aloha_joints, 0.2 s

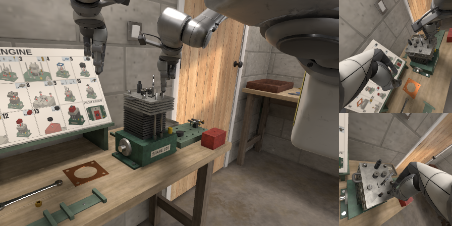R joints 104 35 -97 122 75 -101 152, 578 -44 278, 6 -5 -100, 70 -71 8, 0, tips 17 40 134, 18 59 135, 7 48 68, -11 46 61. L joints 88 79 -79 129 77 -52 43, 595 193 351, 0 0 -100, -82 58 0, 11, tips 15 -31 134, 17 -70 136, 6 -47 80, -11 -43 71. Torso joints 691. Base. Camera 42 512 422, 64 -71 -29, -73 -68 6
[1.540, 1.371, -1.385, 2.251, 1.346, -0.908, 0.746, 0.10, 0.015, -0.031, 0.134, 0.017, -0.070, 0.136, 0.006, -0.047, 0.080, -0.011, -0.043, 0.071, 1.815, 0.615, -1.688, 2.123, 1.317, -1.758, 2.649, 0.00, 0.017, 0.040, 0.134, 0.018, 0.059, 0.135, 0.007, 0.048, 0.068, -0.011, 0.046, 0.061, 0.691, 0.000, 0.000, 0.000]

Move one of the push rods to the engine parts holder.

[1.540, 1.372, -1.385, 2.252, 1.345, -0.908, 0.747, 0.10, 0.016, -0.031, 0.135, 0.017, -0.069, 0.136, 0.006, -0.047, 0.080, -0.011, -0.043, 0.071, 1.881, 0.640, -1.667, 2.124, 1.384, -1.756, 2.618, 0.00, 0.018, 0.050, 0.131, 0.019, 0.051, 0.132, 0.007, 0.048, 0.068, -0.011, 0.046, 0.061, 0.691, 0.000, 0.000, 0.000]
